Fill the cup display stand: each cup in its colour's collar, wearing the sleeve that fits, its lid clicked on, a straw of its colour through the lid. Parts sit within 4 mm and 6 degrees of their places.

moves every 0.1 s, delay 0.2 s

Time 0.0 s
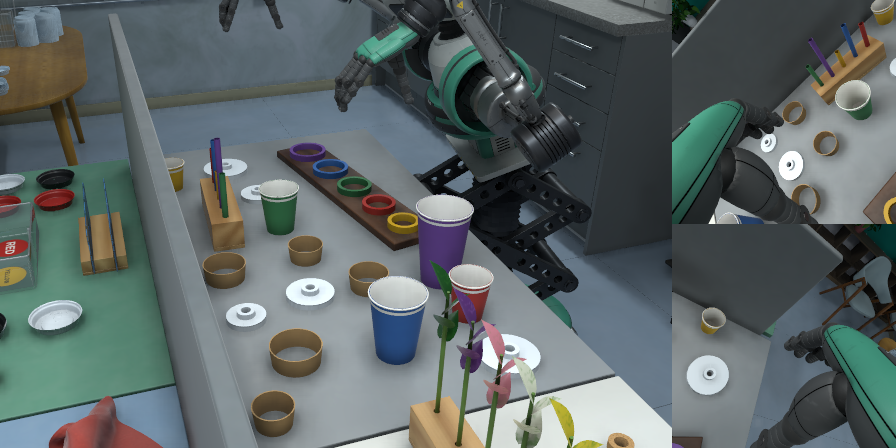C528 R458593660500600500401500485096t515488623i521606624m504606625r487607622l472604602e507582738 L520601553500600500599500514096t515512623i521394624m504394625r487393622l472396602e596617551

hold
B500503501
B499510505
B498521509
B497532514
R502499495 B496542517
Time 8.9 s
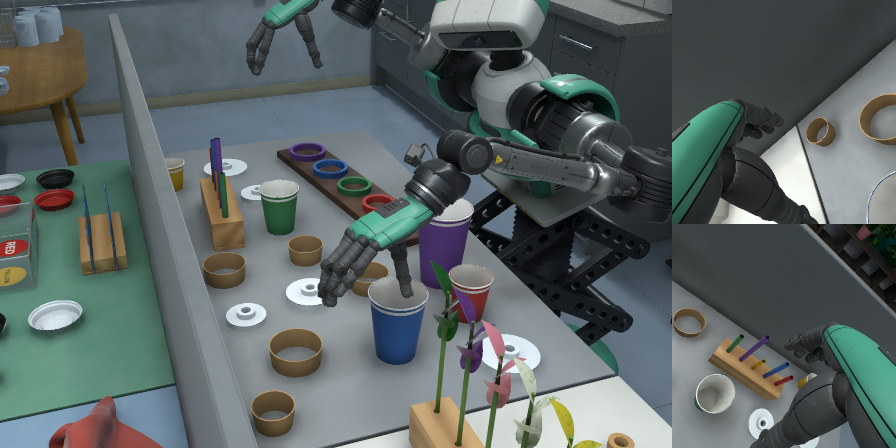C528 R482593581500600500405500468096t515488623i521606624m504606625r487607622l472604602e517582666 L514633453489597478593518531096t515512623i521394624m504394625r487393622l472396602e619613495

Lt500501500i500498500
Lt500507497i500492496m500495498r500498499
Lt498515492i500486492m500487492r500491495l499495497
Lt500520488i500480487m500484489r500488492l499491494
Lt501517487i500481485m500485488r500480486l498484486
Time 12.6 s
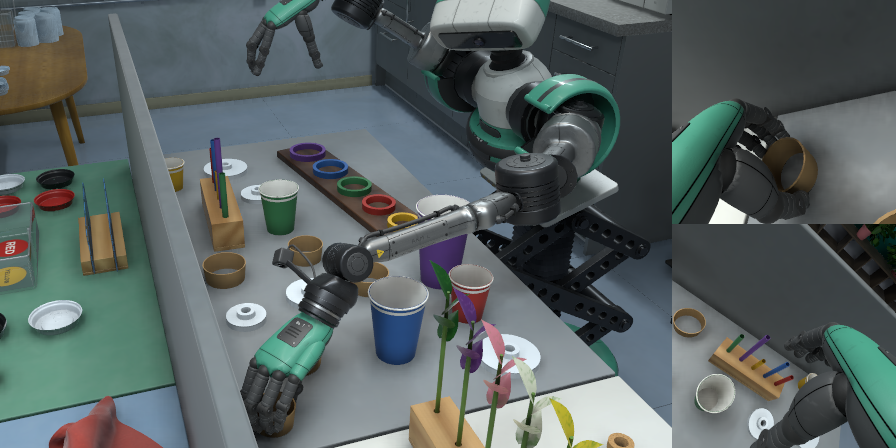C528 R482593581500600500405500468096t515488623i521606624m504606625r487607622l472604602e517582666 L482670437489599487565517574055t515488624i521418625m504418625r488423622l473421609e577619504

Lt500497500r500501500
L500498500l500501500
L500491501t500496500
L500482504500501500500
L500475514500505500500e513484495
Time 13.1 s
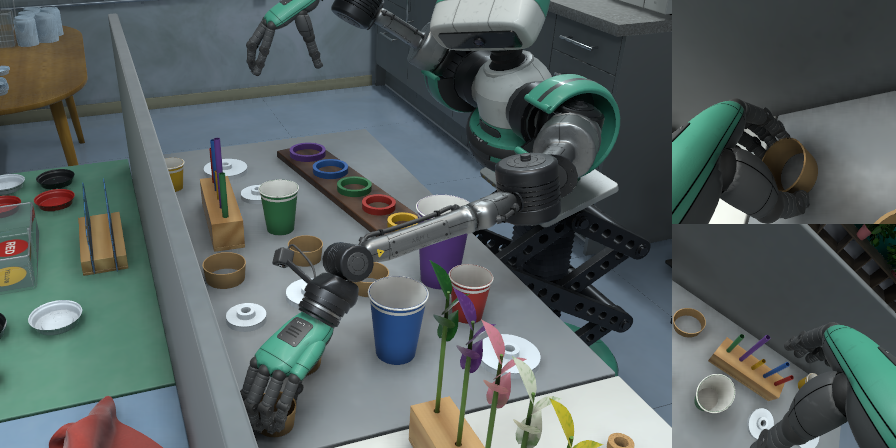C528 R482593581500600500405500468096t515488623i521606624m504606625r487607622l472604602e517582666 L482670437489599487565517574054t515488625i521419625m504419625r488424622l473422610e577619504

L500474525500509500500e522484492
L501476537500513500500e527487489
L502480546500516500500
L503483551500518500500
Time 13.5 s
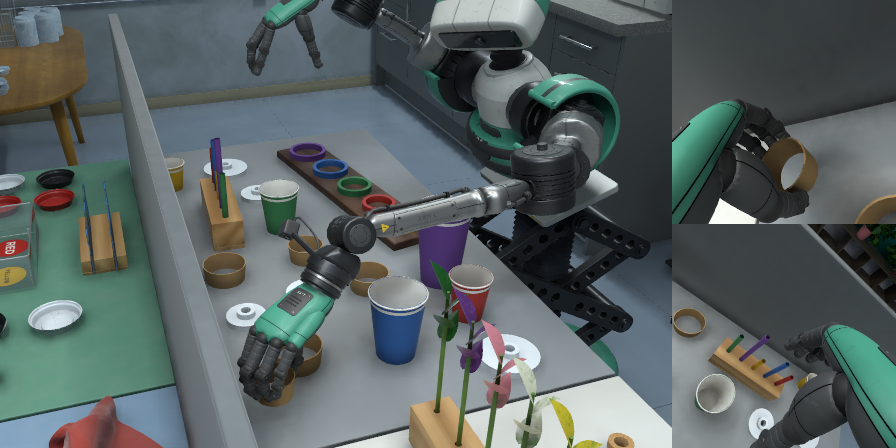C528 R482593582500600500405500468096t515488623i521606624m504606625r487607622l472604602e517582666 L482661444488598488571517568053t515487625i521419625m504419625r488424622l473423610e582614501

L504486553500519500500
L506490553500519500500
L508492552501519500500
L509494551501519499500e518500496
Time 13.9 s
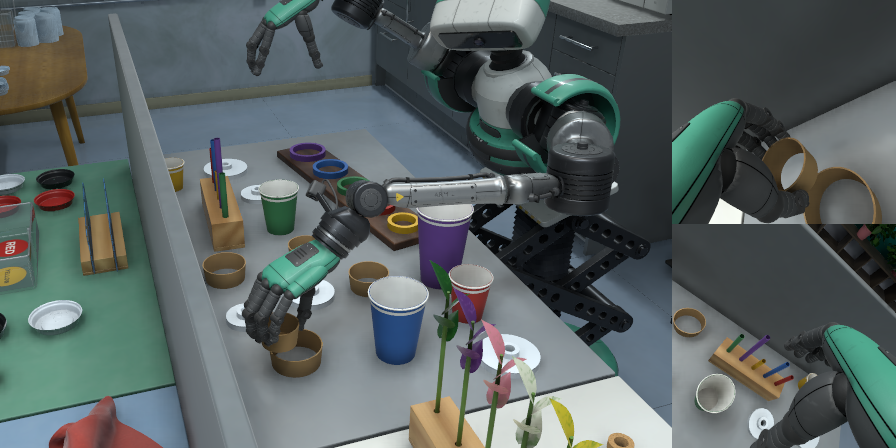C528 R482593581500600500405500468096t515488623i521606624m504606625r487607622l472604602e517582666 L483654465485598490586518548053t515487625i521419625m504419625r488424622l473423610e594612497

L510495550501519499500e517499497
L512496550500519500500e516499498
L513496549501519500500e516502498
L516496549501520500500i500503500m500502500r500501500e515502498
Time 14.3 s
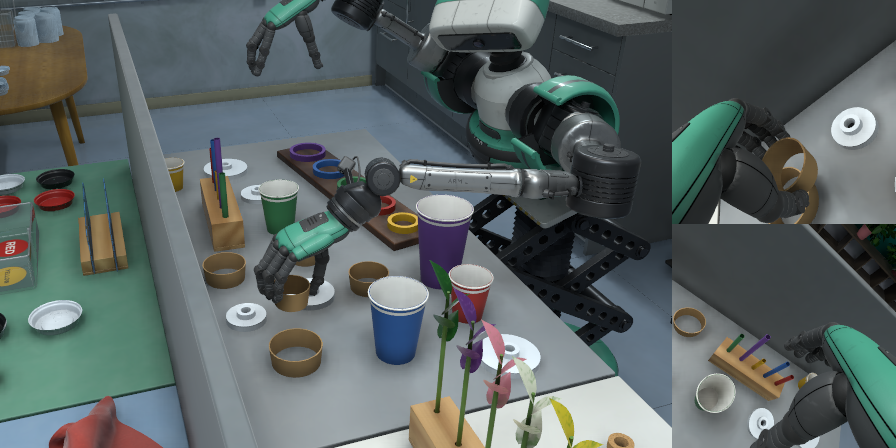C528 R482593582500600500405500468096t515488623i521606624m504606625r487607622l472604602e517583666 L487652486483598495596517524053t515487625i521419625m504419625r488424622l473423610e602612495

L518501548501520499500
L517499547500519499500
L519498546500519499500
L522498546500519500500
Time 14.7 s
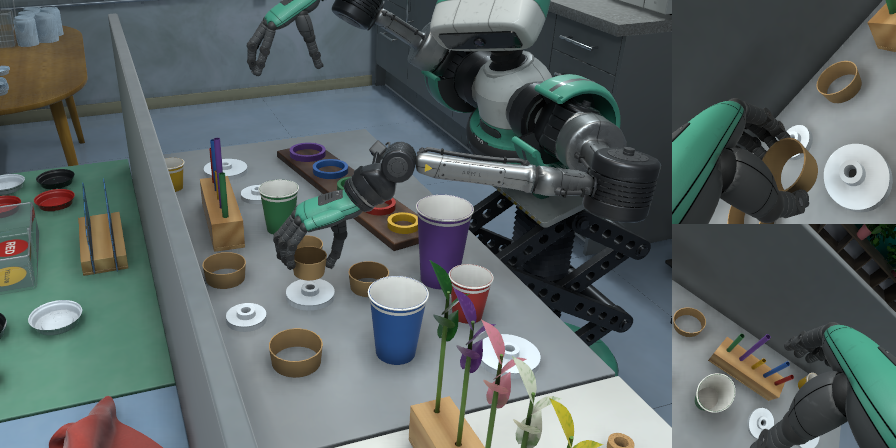C528 R482593582500600500405500468096t515488623i521606624m504606625r487607622l472604602e517582666 L494651506482598500598518497052t515487625i521420625m504419625r488425622l473423610e609613495

L524499545501519500500
L525500544501519499500
L526501543501520499500
L527501543501520500500
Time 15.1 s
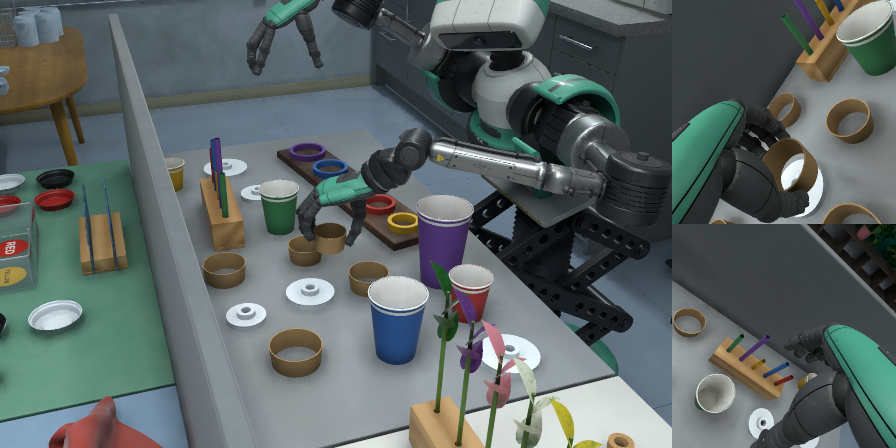C528 R482593582500600500405500468096t515488623i521606624m504606625r487607622l472604602e517582666 L503650525483598504594517472052t515487625i521420626m504419625r488425622l473423610e614615494

L529502542500519500500
L531502542500519499500
L533503541500519499500t501497500m500501500
L534504540501519499500
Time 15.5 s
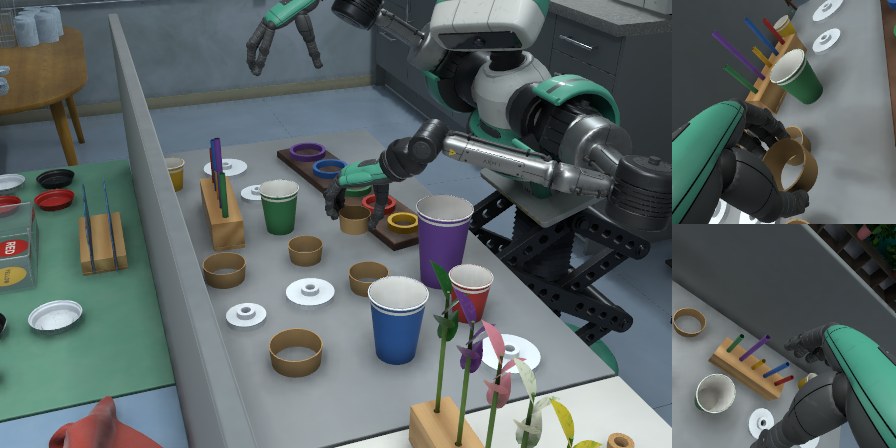C528 R482593581500600500405500468096t515488623i521606624m504606625r487607622l472604602e517582666 L514651543485598508583517447052t515487625i521420626m504419625r488425622l473423610e618617494

L535505539501519499500
L535508536501518499500
L533511532500516499500
L525513523500512500500i500502500
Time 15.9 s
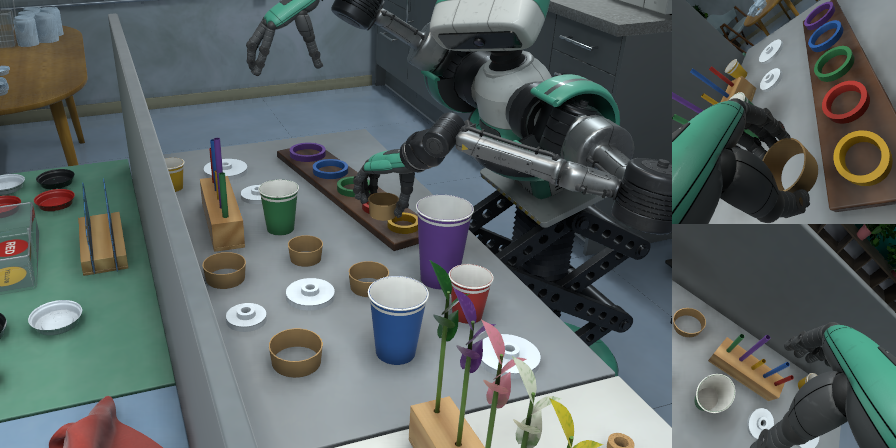C528 R482593581500600500405500468096t515488623i521606624m504606625r487607622l472604602e517582666 L529653559488599512566517427052t516487625i521420626m504420625r488425622l473423610e621618495

L516514515501508500500
L507509507
hold
hold
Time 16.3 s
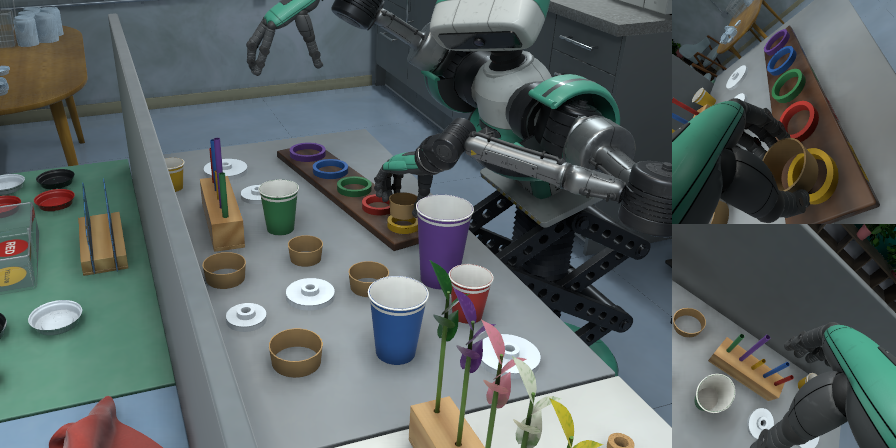C528 R482593582500600500405500468096t515488623i521606624m504606625r487607622l472604602e517582666 L538658568490598514555517418052t516487625i521420626m504420625r488425622l473423610e624619495

L500502502499500499500e496496499
L499505503499500498500e494495498
L499507503t500498500
L500509501
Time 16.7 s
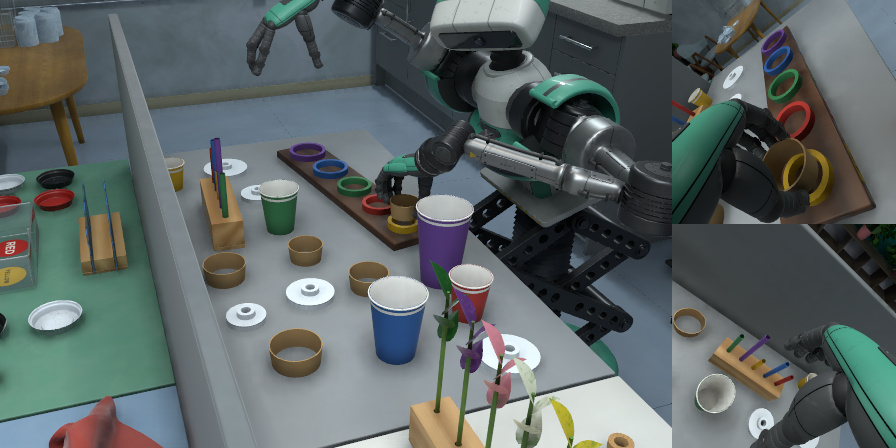C528 R482593581500600500405500468096t515488623i521606624m504606625r487607622l472604602e517582666 L538659569491599514555516418052t516487625i521420626m504420625r488425622l473423610e623619495

L500506500
Lt500497500
Lt500496500
Ll500501500
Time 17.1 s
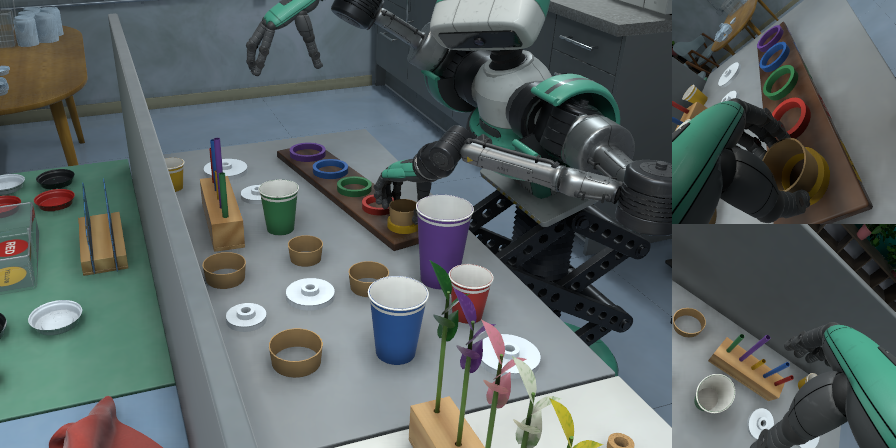C528 R482593581500600500405500468096t515488623i521606624m504606625r487607622l472604602e517582666 L538661569492599514555516418053t516488625i521420626m504420625r488425622l473423610e622619495

hold
Lt500499500i500501500
L501501500t500501500i500499500m500499500r500499500l500499500
Lt500502500m500498500r500498500l500498500
Lt500503500i500498500m500497500r500497500l500497500
L500499501t500503500i500497500m500497500r500497500l500496500
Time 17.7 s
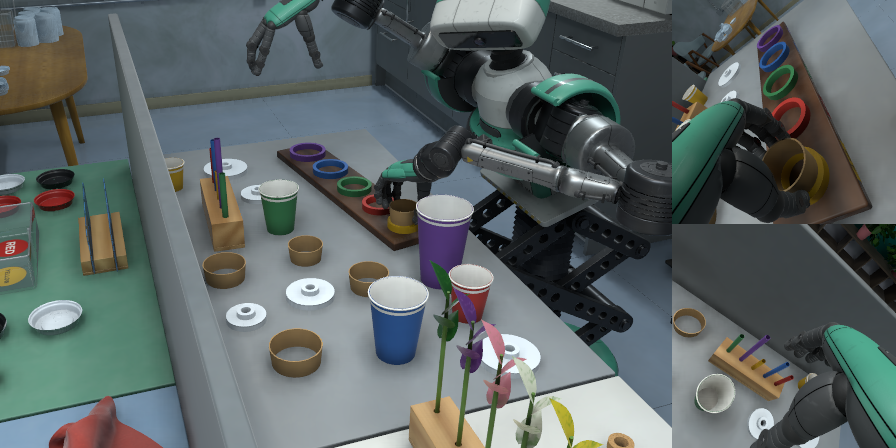C528 R482593582500600500405500468096t515488623i521606624m504606625r487607622l472604602e517582666 L538662569492599514555516418054t516488625i521419626m504419625r488425622l473423610e622619495

L500496500t500506500i500494500m500495500r500493500l500492500
L498490499t500510500i500489500m500490500r500484500l500489499
L495483496t500514500i500485500m500486500r500483500l500487497
L486481489499498499500t500512500m500487500r500485499l500489497
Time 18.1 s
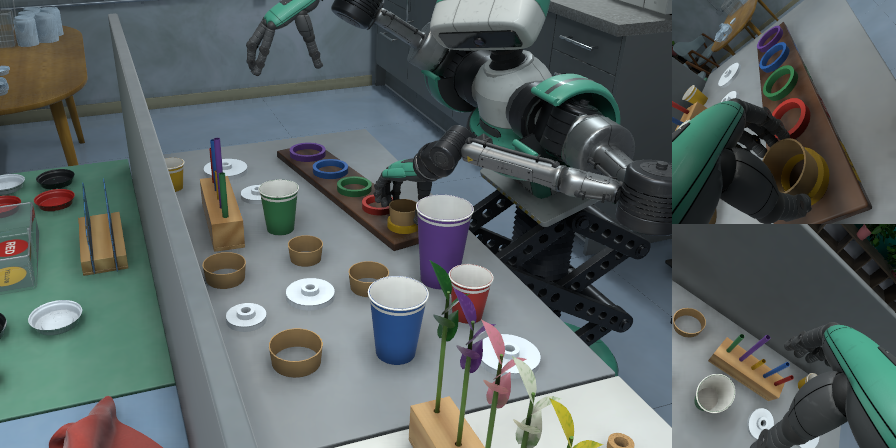C528 R482593581500600500405500468096t515488623i521606624m504606625r487607622l472604602e517582666 L538661569492599514555516418063t515493625i521415626m504414625r488419622l473416610e622619495

L477482480498496498500i500493500r500491500l500492497
L470486470497494498500r500495500l500495498
L468490463496493498500i500499500l500497498
L471496456496492498500
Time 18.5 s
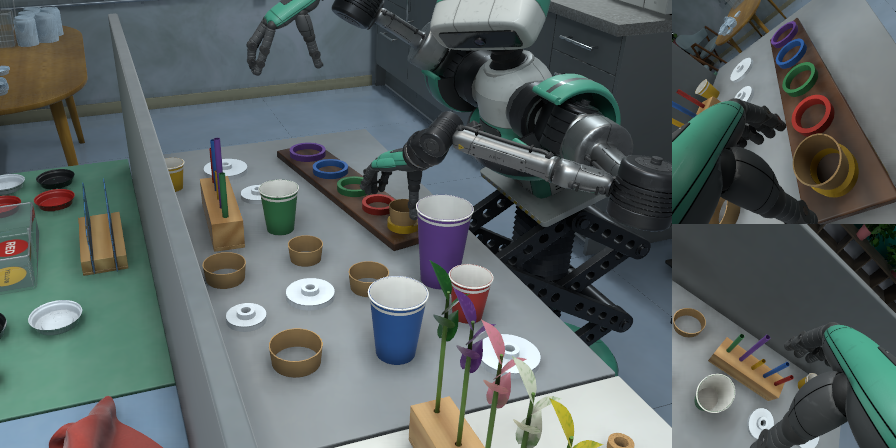C528 R482593582500600500405500468096t515488623i521606624m504606625r487607622l472604602e517582666 L531654563493599512558514420091t515506625i521400626m504400626r487401622l472402606e619617494

L476499453496492497500
L482501450496492497500e499497499
L488503449496493497500e501497500
L494506450496493498500
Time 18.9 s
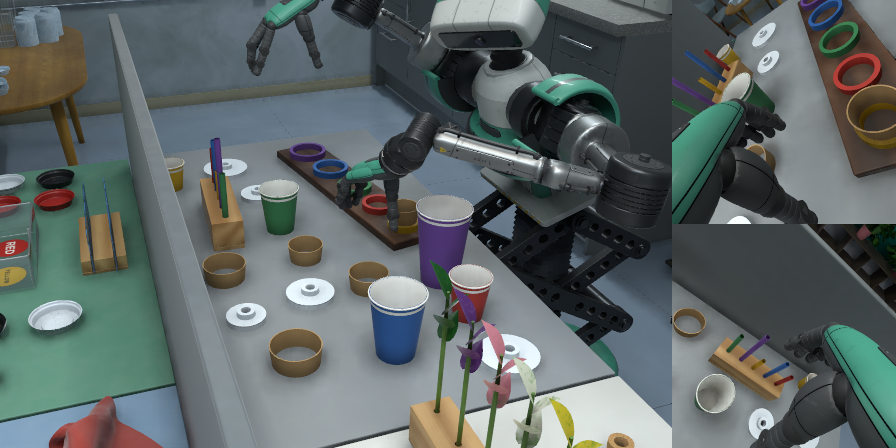C528 R482593581500600500405500468096t515488623i521606624m504606625r487607622l472604602e517582666 L520652545496600506567507426091t515506625i521400626m504400626r487400622l473403606e614615494

L499510455497494498500
L502513468497495498500
L502513480
L501508492
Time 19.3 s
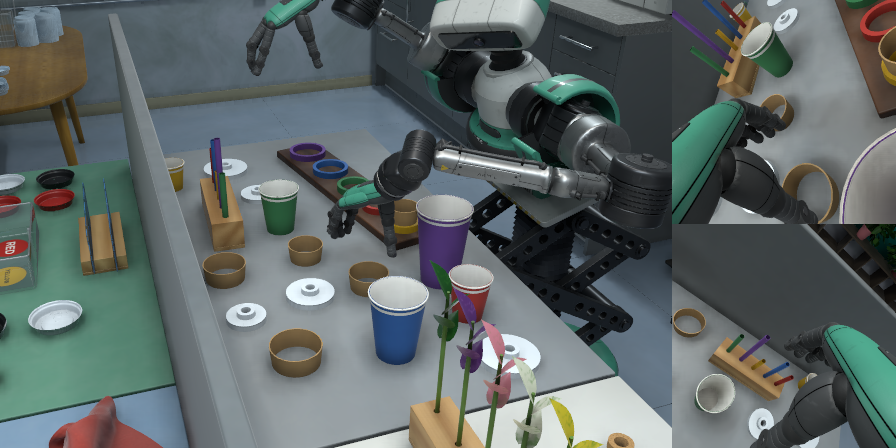C528 R482593581500600500405500468096t515488623i521606624m504606625r487607622l472604602e517582666 L518656525499600501574501432091t515506625i521400626m504400626r487400622l473404606e615616494

L500503498
hold
hold
L501508500t500496500i500505500m500505500r500505500l499505502
L501517500t500491500i500510500m500511500r500511500
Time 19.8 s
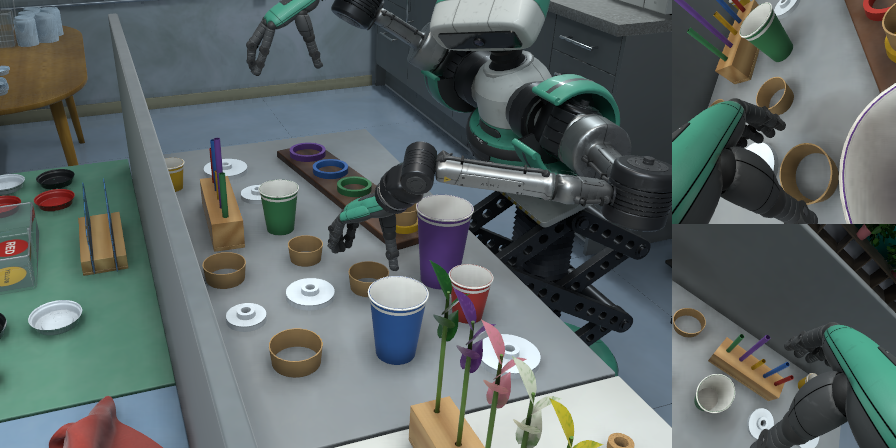C528 R482593582500600500405500468096t515488623i521606624m504606625r487607622l472604602e517582666 L518659521500600500575500433091t515506625i521400626m504400626r487400622l473404606e616617494

L500523499t500490500i500510500m500511500r500512500l499506502
L500522500t500491499i500509499m500510499r500504500l500503501
L500517500t500498500i500503500m500505500r500504500
L501510500t500501500i500499500m500503500r500503500
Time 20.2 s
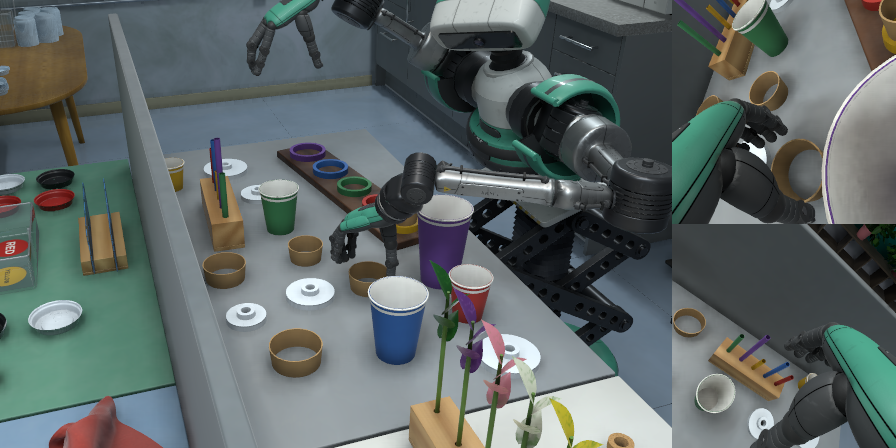C528 R482593581500600500405500468096t515488623i521606624m504606625r487607622l472604602e517582666 L518665521500600500575500433074t515498625i521409626m504409626r488410622l473411609e617618494

L500504500t500498500i500500501m500499500r500506500l499501499
Lt500496500i500502500m500501500r500501500l499498499
hold
Lr500499500
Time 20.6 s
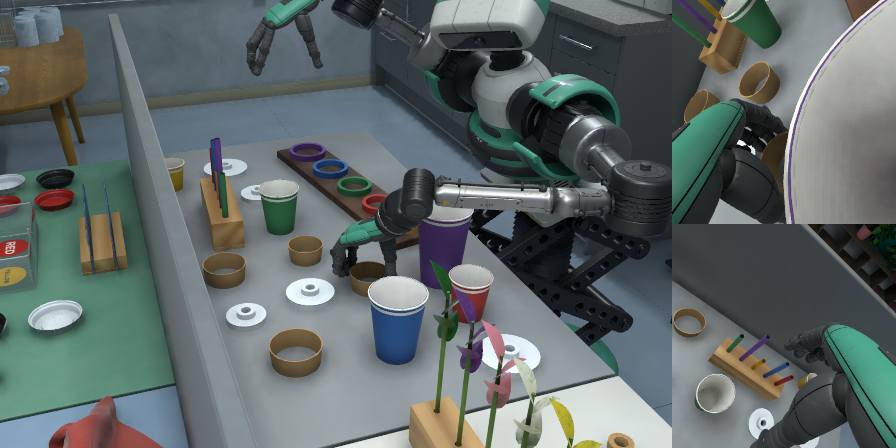C528 R482593581500600500405500468096t515488623i521606624m504606625r487607622l472604602e517582666 L518670521500600500575500433068t516496625i521411626m504414625r488414622l473415610e617619494

L501498500t500497500i500499500r500503500l499499499
L501491502l499499499
L500482505500499500500t500497500m500501500r500503500l499500499
L500475515500498500500i500501500m500502500l499498498
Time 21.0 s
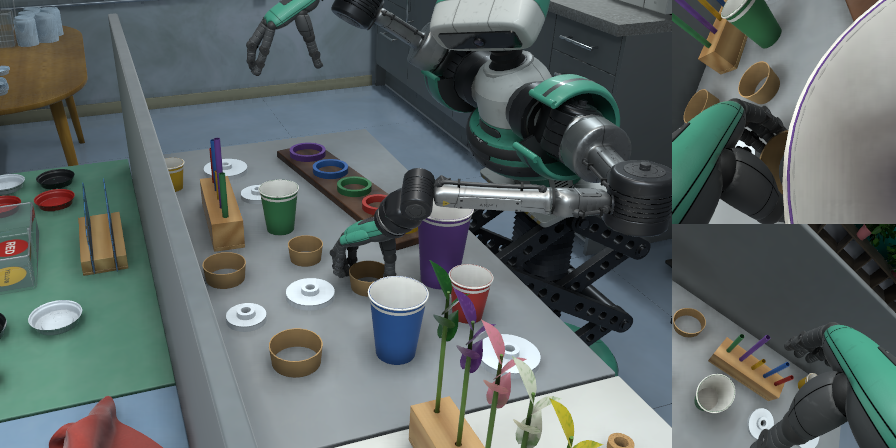C528 R482593581500600500405500468096t515488623i521606624m504606625r487607622l472604602e517582666 L518670521500600500575500433065t516494625i521413626m504414625r488415622l473416611e617619494

L499473527500498500500r500501500
L498476541500497500500e491491500
L498480550500496500500t499497500l500499499e488488500
L498484554500495500500
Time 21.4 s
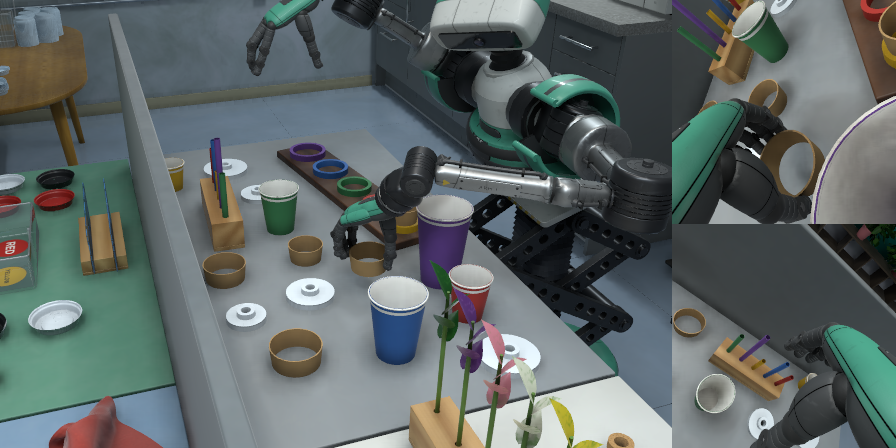C528 R482593581500600500405500468096t515488623i521606624m504606625r487607622l472604602e517582666 L518661527500600500576500435065t516493625i521412626m504414625r488417622l473418610e616617494

L498488556500495500500
L497491556500495500500t500497500r500501500
L497492557500495501500
L497494557501495501500e466482508
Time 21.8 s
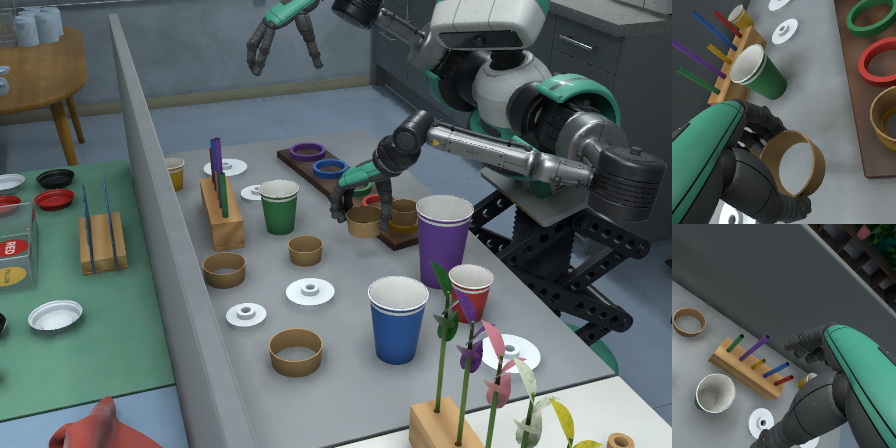C528 R482593582500600500405500468096t515488623i521606624m504606625r487607622l472604602e517582666 L517654548500600500580499440064t515493625i521412626m504414625r488418622l473416609e609612495

L498495557501495500500e464478512
L498496557500495500500
L497498557500495500500
L497498557501495501500
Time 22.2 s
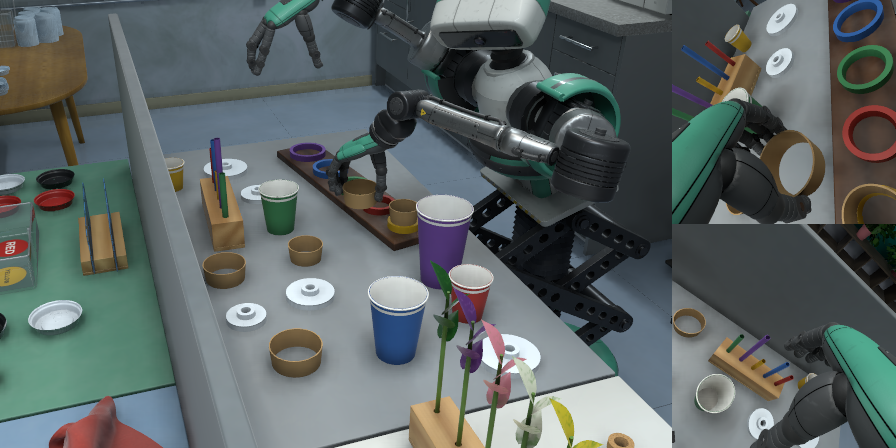C528 R482593581500600500405500468096t515488623i521606624m504606625r487607622l472604602e517582666 L516651572500600500584500445064t515492625i521412626m504414625r488419622l473416609e595605498

L497500556501495501500e456480532
L498505554501495501500e459480535
L498509548501496500500
L499513534501497500500
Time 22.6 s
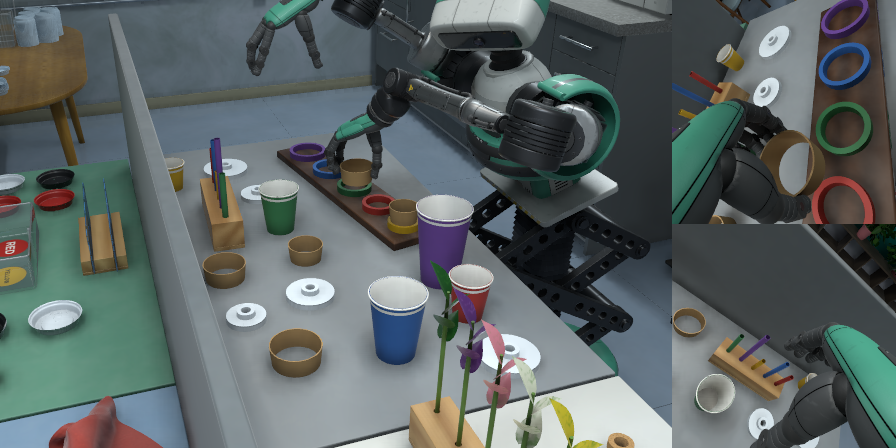C528 R482593581500600500405500468096t515488623i521606624m504606625r487607622l472604602e517582666 L515651595500600500587500451064t515492625i521412626m504414625r488419622l473416609e577597509

L499515520
L500510508500499501500
hold
L501500500
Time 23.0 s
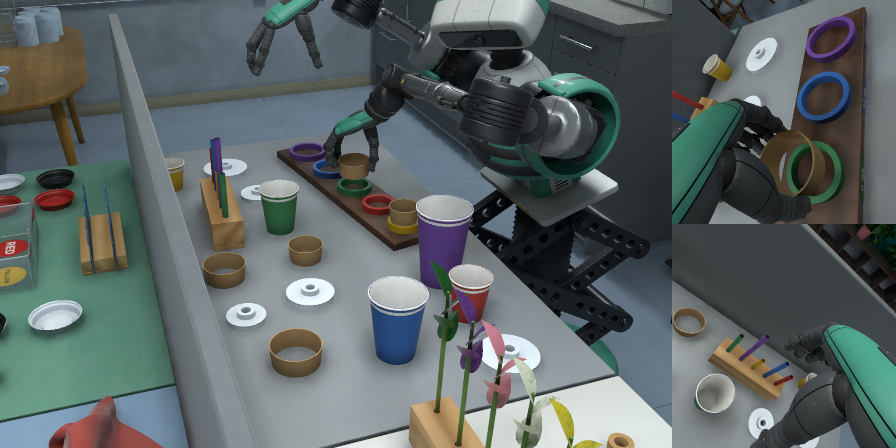C528 R482593582500600500405500468096t515488623i521606624m504606625r487607622l472604602e517582666 L514656610501600500589499455064t515492625i521412626m504414625r488419622l473416609e565594520

hold
hold
L500504499499500500500
L501508499498500501500t501498500i500501500m500503500l500501500
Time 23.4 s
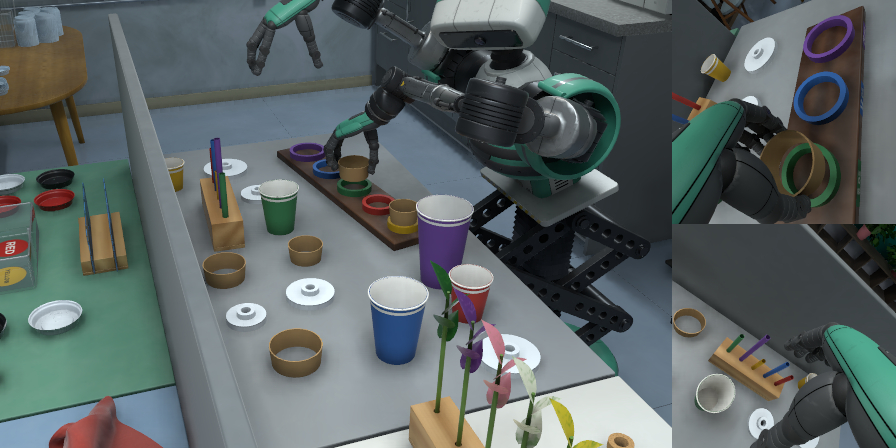C528 R482593582500600500405500468096t515488623i521606624m504606625r487607622l472604602e517582666 L514657611500600500589500455064t515492625i521412626m504414625r488419622l473416609e564594520

L501511499
L501511500499500500500t501497500
L501507500i500501500
hold
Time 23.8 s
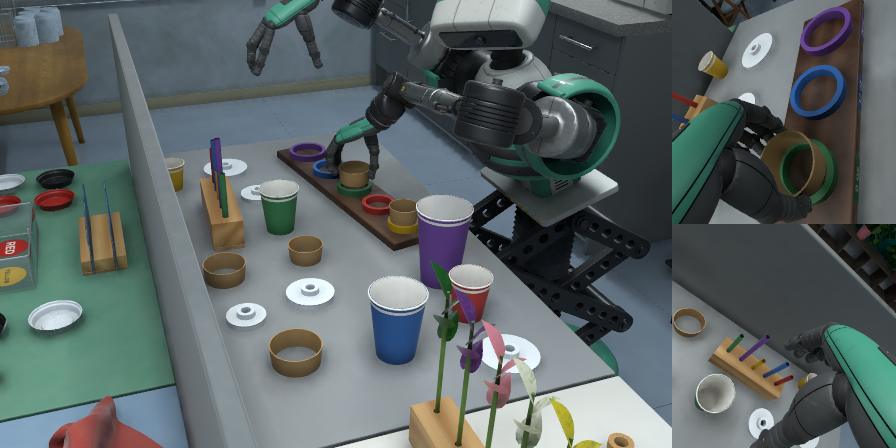C528 R482593582500600500405500468096t515488623i521606624m504606625r487607622l472604602e517582666 L514661611499600498589500455063t516492625i521413626m504415626r488419622l473417609e563595521

hold
R497501513500503500500 L500500500t500498500r500501500
R492504527500507500500 Lt500499500m500501500r500501500
R487506540500511500500 L499501500t500501500i500499500m500499500r500499500l500499500
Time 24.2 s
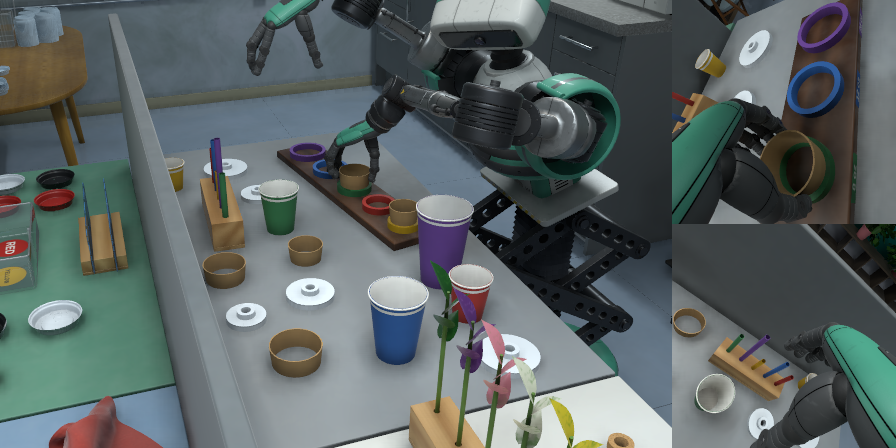C528 R482593582500600500405500468096t515488623i521606624m504606625r487607622l472604602e517582666 L515662611499600498589499455063t516492625i521413626m504415626r488419622l473417609e563596521

R485507547500513500500 Lt500502500i500498500m500498500r500498500l500498500
R484507551500514500500 L500499500t500502500i500497500m500497500r500497500l500497500
R484507552500514500500 L500496500t500503500i500497500m500497500r500496500l500497500
R484508552501514500500 L500487499500499500500t500507500i500493500m500492500r500489500l500493499
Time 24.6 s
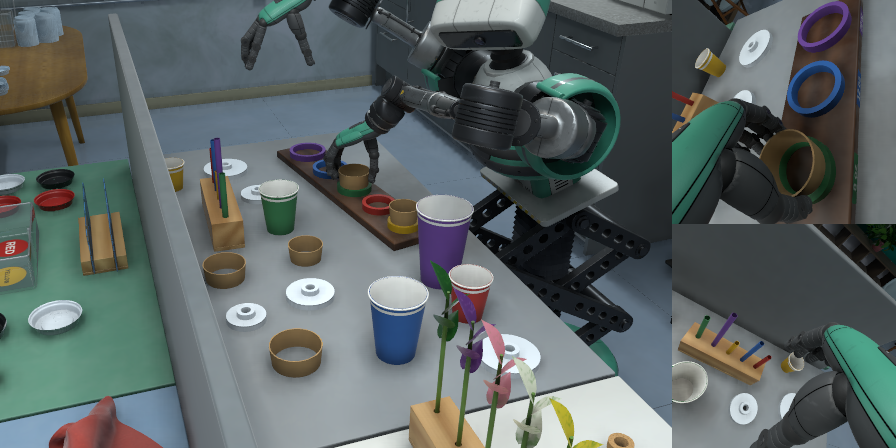C528 R476596599500600499401499483096t515488623i521606624m504606625r487607622l472604602e515584677 L514662611499600498589499455065t516493625i521412626m504414626r488418622l473416609e563596521

R484508552501515500500 L498478496500498500500t499512500i500488500m500488500r500485500l500488497e507489499
R484508551501515499500 L493470490500494500500t499513499i500488499m500487499r500483500l500488496e510486498
R484507551500514499500e509505531 L487469482500490500500i500494499r500490499l500491496e512488495
R484508551500514500500e512503531 L481472474500486500500m500496500r500495499l500495497e511492494
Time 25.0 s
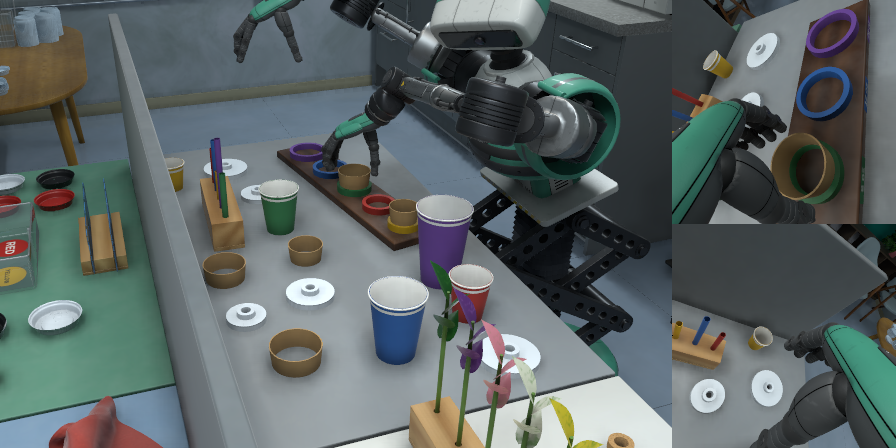C528 R470599620500600500400500504096t515488623i521606624m504606625r487607622l472604602e516588692 L513656609499600498590499457086t515503625i521400626m504404626r488405622l472405607e564594520

R484508551500514500500e512504529 L478477469500483500500e511493494
R484510551501514500500 L476484467500482500500r500499500e508496495
R484511551501514500500 L475488466500481500500e507497495
R485513549501513500500 L475491466500481500500e503499498
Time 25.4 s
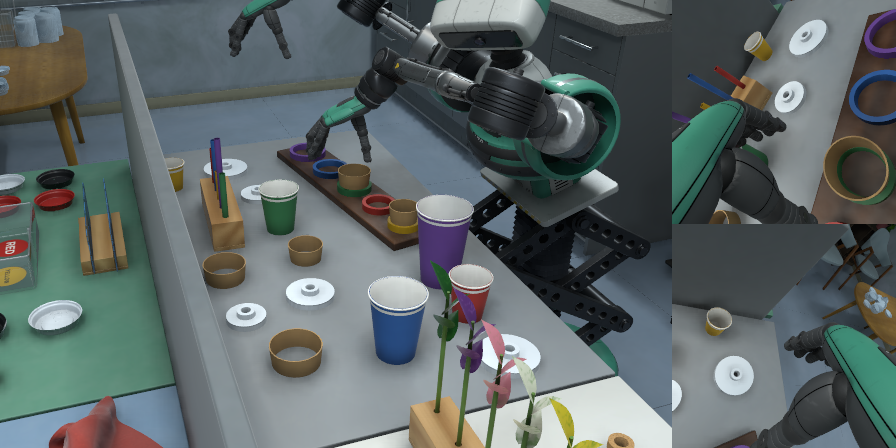C528 R463603641500600499403500524096t515488623i521606624m504606625r487607622l472604602e520590704 L505645598500600498597499477094t515509624i521402626m504397625r487397621l473401605e569590518

R486516545500512500500 L475494466500481500500e502499499
R490516533500509500500 L475496466500481501500e500500500
R494515520501506500500 L475497466500481501500e500498501
R497508509501503500500 L475497466500482501500
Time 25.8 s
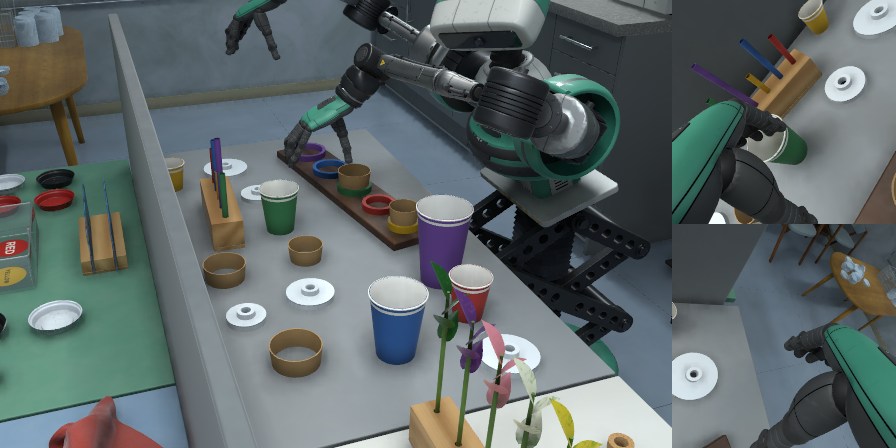C528 R457609661500600499409500541096t515488623i521606624m504606625r487607622l472604602e524595714 L495642584501600499600499504094t515509624i521402626m504397625r487397621l473402605e570590517

L475499466500482500500
L475500467500481500500
R501500499 L475501467500481501500
L476502466500481501500
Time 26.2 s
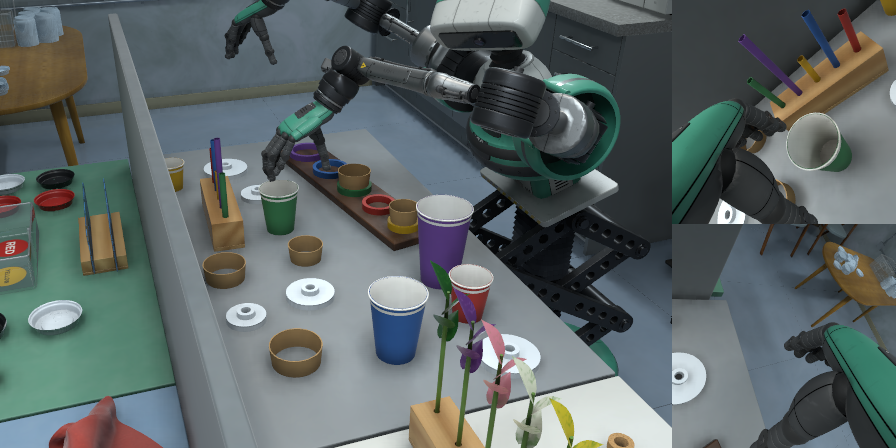C528 R455612664500600500411500545096t515488623i521606624m504606625r487607622l472604602e525598717 L484642570501600499595499530094t515509624i521402626m504397625r487397621l473402605e569590518

L476502466500482501500e491501508
L475503467500482501500e489500511
L475504467500481501500
L475506467500481500500
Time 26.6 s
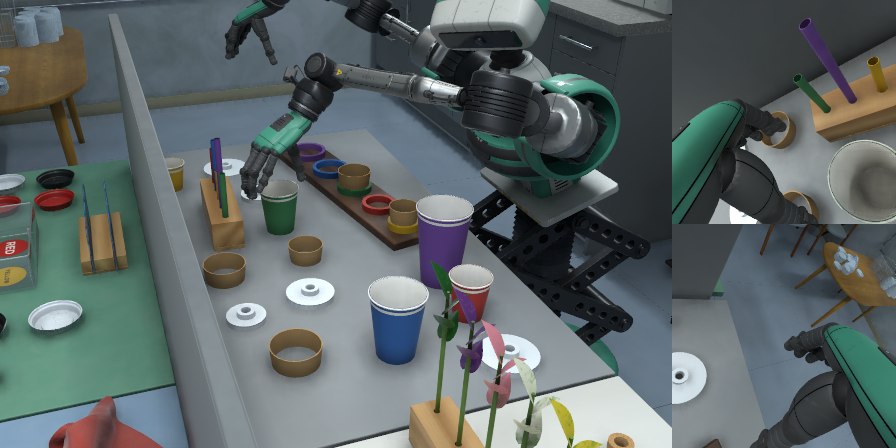C528 R456612664500600500411500545096t515488623i521606624m504606625r487607622l472604602e525597717 L474643556501600500584499554094t515509624i521402626m504397625r487397621l473402605e566591520

L475508466500481500500
L475511466500481501500
L476514467500482501500
L478519470499483501500
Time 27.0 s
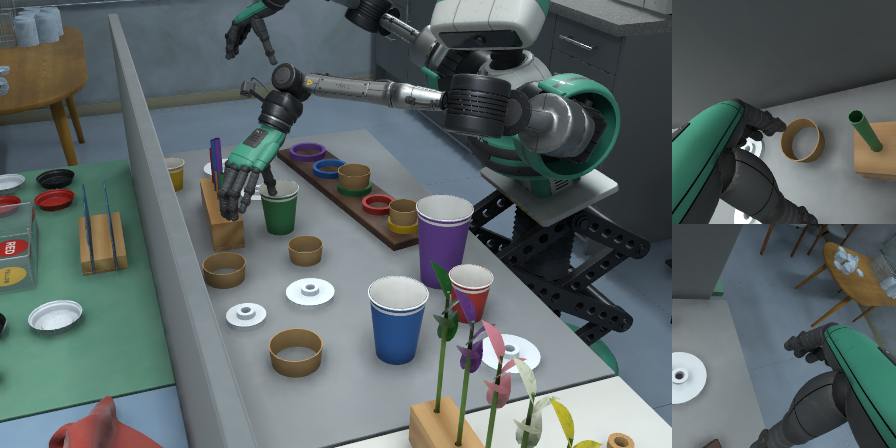C528 R456612664500600500411500545096t515488623i521606624m504606625r487607622l472604602e525597717 L463646542501600500566499575094t515509624i521402626m504397625r487397621l473402605e559594526

L481523474499485501500
L486525482500490501500
L492523490500495501500e492512508
L497514497
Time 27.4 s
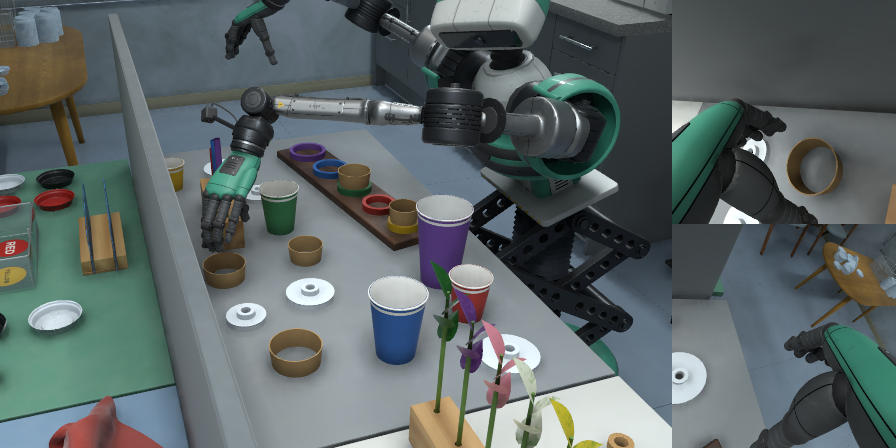C528 R456612664500600500411500545096t515488623i521606624m504606625r487607622l472604602e525597717 L455654530500600500547500588094t515509624i521402626m504397625r487397621l473402605e551601534

L500505499
hold
hold
L501508500t500494501i500497499m500502500r500503500l499504502
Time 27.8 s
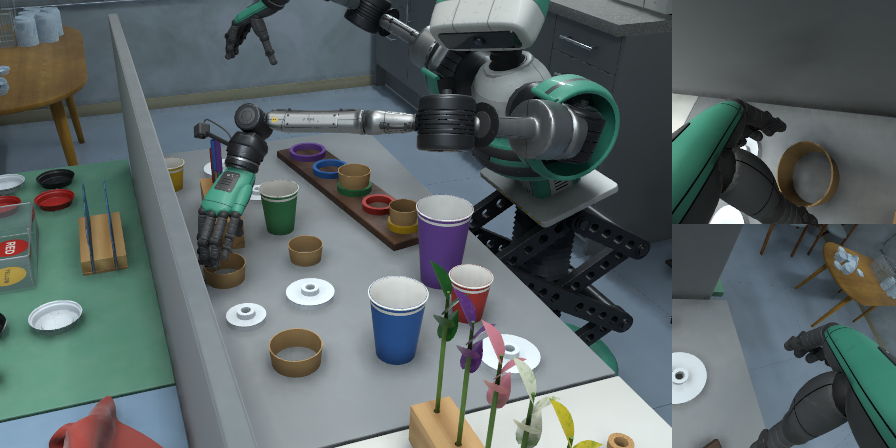C528 R456612664500600500411500545096t515488623i521606624m504606625r487607622l472604602e525598716 L453659529500600500545500589094t515509624i521402626m504397625r487397621l473402605e549605536

L501517500t500489501i500502499m500508500r500509500l499506503
L501523500t500487501i500506499m500512500r500513500
L500522499t500495500m500512500r500511500l500504502
L500517500t500497500i500503498m500505500r500505500
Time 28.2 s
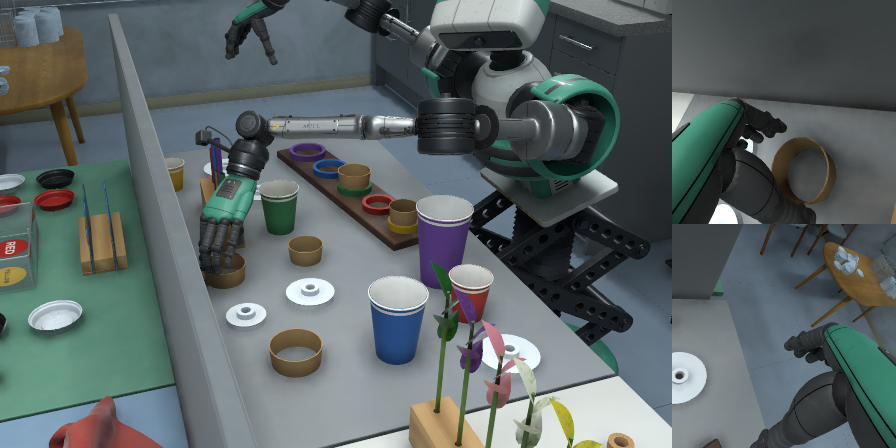C528 R456612664500600500411500545096t515488623i521606624m504606625r487607622l472604602e525598716 L454664529500600500545500589083t515501625i521405627m504402625r488403621l472406608e549606535

L501510500t500499500i500493499m500499500l500499500
L501504500t500496500i500494500r500499500
Lt500495500i500497500m500502500r500501500l500501500
L500500500
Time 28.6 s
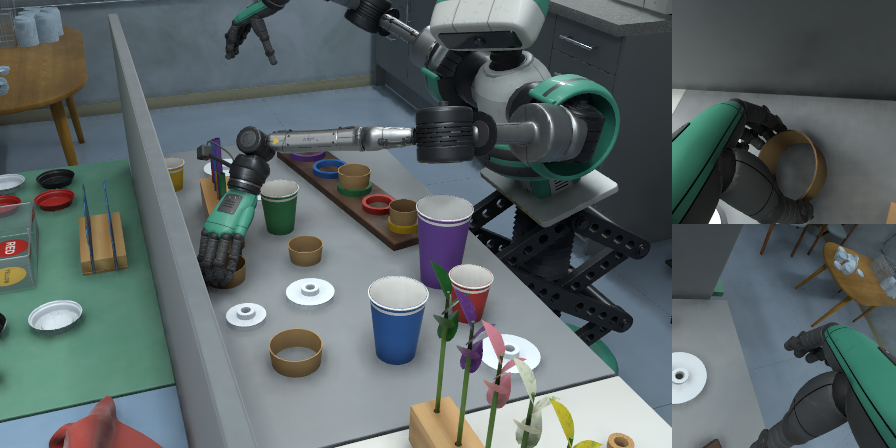C528 R456612664500600500411500545096t515488623i521606624m504606625r487607622l472604602e525598716 L454670529500600500545500589076t515497625i521404626m504409625r488410621l472408608e549609534

hold
L500498501i500501500
L500489501r500501500
L500477502
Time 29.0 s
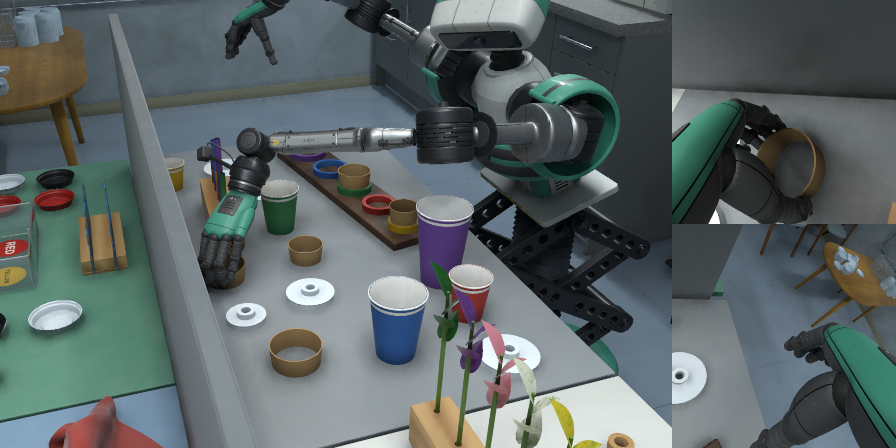C528 R456612664500600500411500545096t515488623i521606624m504606625r487607622l472604602e525598716 L454670529500600500545500589073t515495625i521404626m504409625r488411621l473413610e549610534

L503463506500501499500t500497500e503481503
L506454513500502499500e505475503
L510452523500505500500e509472499
L514457531500507500500
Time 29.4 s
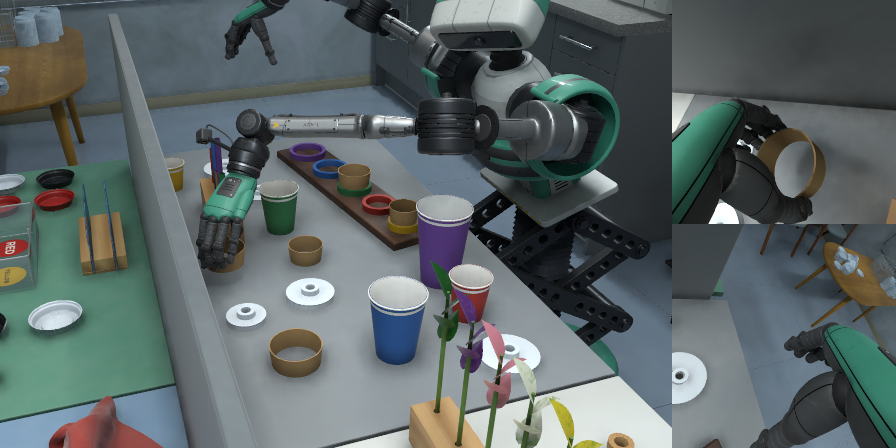C528 R456612664500600500411500545096t515488623i521606624m504606625r487607622l472604602e525598716 L454660530500600500546500589072t515494625i521405626m504409626r488412621l473413610e549606535

L518464539500508500500
L521473545500509500500
L522482549500511500500
L523488551500511499500e507486501
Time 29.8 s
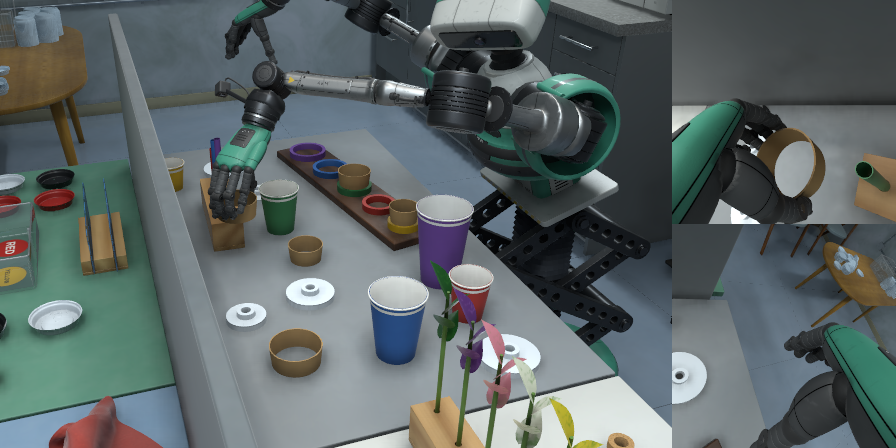C528 R456612664500600500411500545096t515488623i521606624m504606625r487607622l472604602e525597716 L460643544500600500554500584072t515494625i521405626m504409626r488412621l473413610e553595534

L523493552500511499500e505486505
L523497553500511499500
L523500553500511500500t499498500i500501500m500503500r500501500l499497499
L524502553500511500500
